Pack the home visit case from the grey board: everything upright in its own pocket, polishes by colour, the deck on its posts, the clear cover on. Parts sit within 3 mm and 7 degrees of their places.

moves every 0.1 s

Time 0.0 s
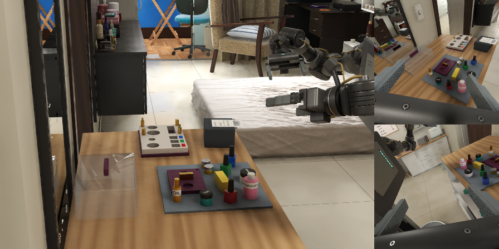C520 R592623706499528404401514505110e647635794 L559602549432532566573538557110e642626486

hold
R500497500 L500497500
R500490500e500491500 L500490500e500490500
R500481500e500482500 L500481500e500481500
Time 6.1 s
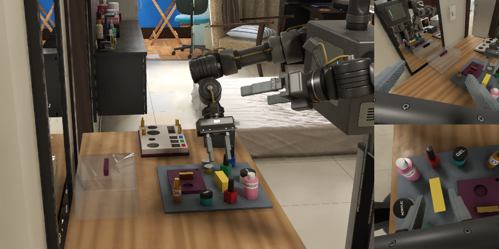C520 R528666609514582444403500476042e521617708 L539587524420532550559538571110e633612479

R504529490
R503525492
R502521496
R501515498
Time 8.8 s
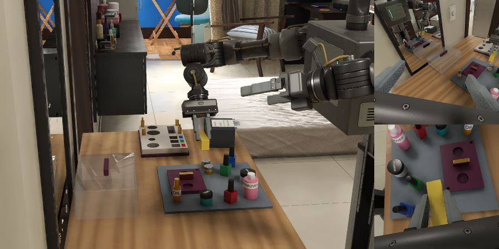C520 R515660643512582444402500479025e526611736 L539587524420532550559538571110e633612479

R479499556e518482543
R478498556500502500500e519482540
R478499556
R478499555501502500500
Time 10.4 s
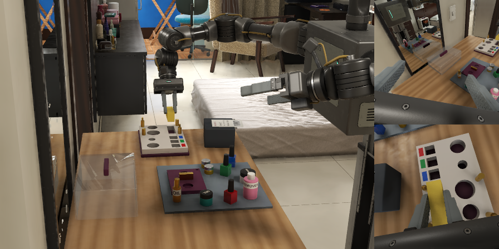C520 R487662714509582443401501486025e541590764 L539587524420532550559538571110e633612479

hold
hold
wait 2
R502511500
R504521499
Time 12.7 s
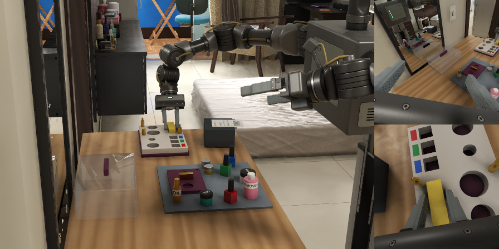C520 R488678714508582443401500486033e541598763 L539587524420532550559538571110e633612479

hold
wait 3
R502483498
R504467493500501500500
R511459479498503500500
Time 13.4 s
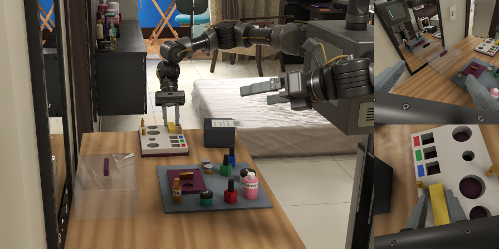C520 R488674713508582443401500486033e542596765 L539587524420532550559538571110e633612479

R520465466497504500500
R526474455496506500500
R528484450495507500500
R528493447495507500500
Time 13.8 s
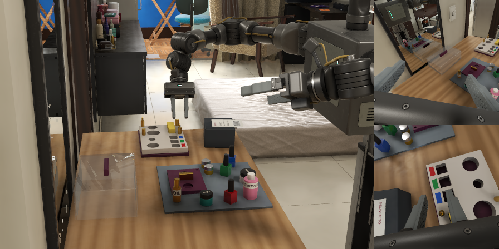C520 R497661697503579439400499494033e548595771 L539587524420532550559538571110e633612479

R529497446495507501525
R529499445495507501500
R529500446494507500500e496511495
R529500446494507500500e490509490
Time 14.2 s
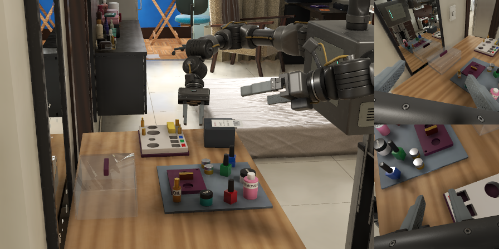C520 R509660675496575434400498504050e548600770 L539587524420532550559538571110e633612479

R530500446495507501500e486512485
R530500445495507501500e482516480
R529499446495507501500e479517475
R529500446495507500500e475517469
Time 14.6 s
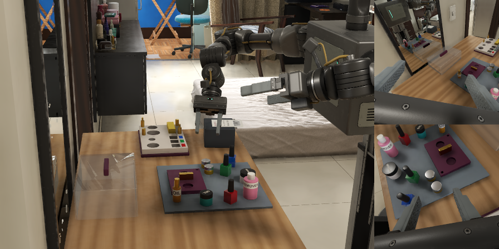C520 R519660656489571431401497513058e542605762 L539587524420532550559538571110e633612479

R529500448495507500500
R529500447495507501500
R529499447495507501500
R529499446495507501500
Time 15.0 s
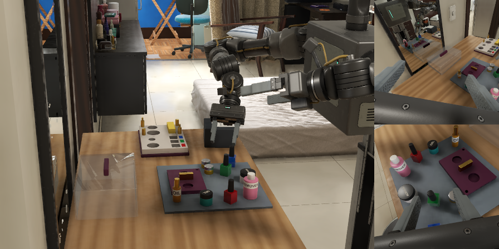C520 R532660633481566427403498524058e531613745 L539587524420532550559538571110e633612479

R529499447495507501500
R528500448495507501500e479511427
R528499449495507501500e482505422
R525499454496506501500e487499423
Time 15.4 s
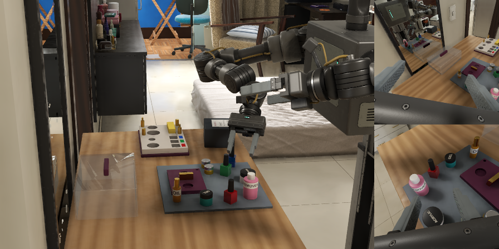C520 R543660612473561425406499533058e522618716 L539587524420532550559538571110e633611479

R522499460497505501500e492495429
R516500471498504500500e496490444
R510499482498503500500e498490463
R505500492e500494481
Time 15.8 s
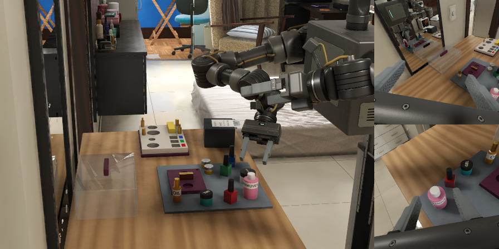C520 R550660599468558425408500539058e520616693 L539587523420532550559538571110e633612479

R501500498e500497493
Re500499499
hold
hold
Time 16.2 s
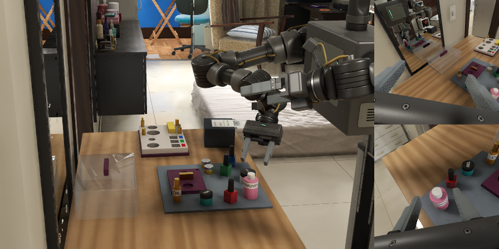C520 R551660598468557425408500539058e520615692 L539587524420532550559538571110e633612479

R498508492
R494516485
R492523482
R492524484
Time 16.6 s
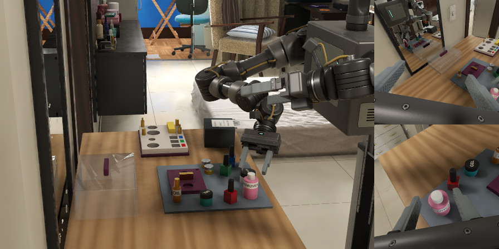C520 R548667593468558425408500539058e524628695 L539587524420532550559538571110e633612479

R495523488
R497520492
R498514496
R499509499
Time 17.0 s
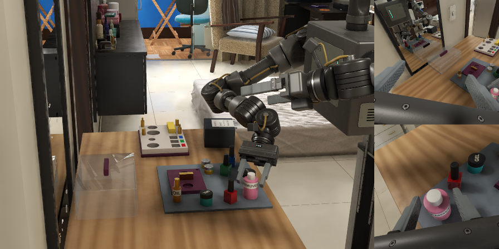C520 R547674590468558425408500539058e530640699 L539587524420532550559538571110e633612479

hold
R500501500
hold
R500500500500500500479
hold
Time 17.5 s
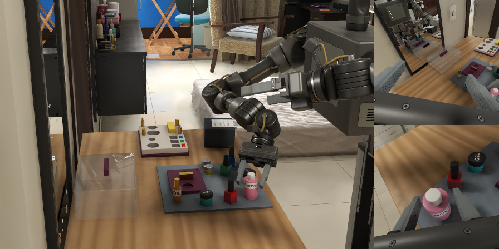C520 R547674590468558425408500539057e531641700 L539587524420532550559538571110e633612479

hold
hold
hold
hold
R496487505500501500495
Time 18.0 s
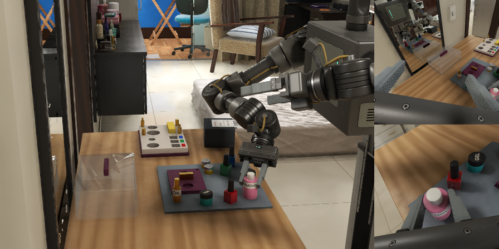C520 R547674590468558425408500539040e531641700 L539587524420532550559538571110e633612479

R490476511500502500500
R479473523500504500500
R469481534500506500500
R463488542500507500500
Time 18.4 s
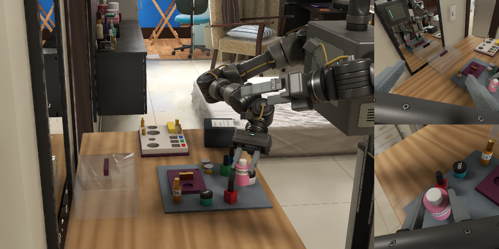C520 R540666597464557426410500543040e525631705 L539587523420532550559538571110e633612479

R461493544500508500500e499482549
R461497544500508500500
R461499543501508500500
R461499543501508500500
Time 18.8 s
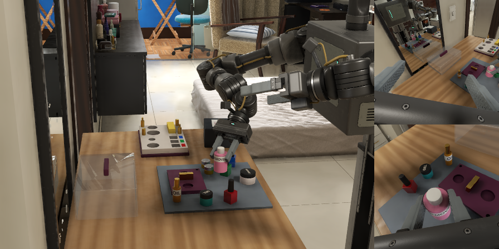C520 R524664615457558431415500553040e527625725 L539587524420532550559538571110e633612479

R461498543500507500500
R461499544500507500500
R461499544500508501500
R462499543500508501500
